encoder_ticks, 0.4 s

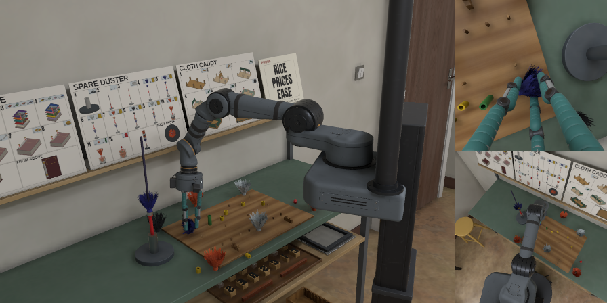R joints 15 -10 78 70 9 44 -32, 637 -11 53, -5 21 -98, 2 98 21, 37. Torso joints 937. Base. Camera -136 1270 888, 40 -85 -35, -91 -41 -4
2217,1931,2934,2848,2149,2543,1689,37,937,0,0,2048

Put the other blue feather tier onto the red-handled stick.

2214,1932,2944,2841,2146,2539,1694,34,937,0,0,2048
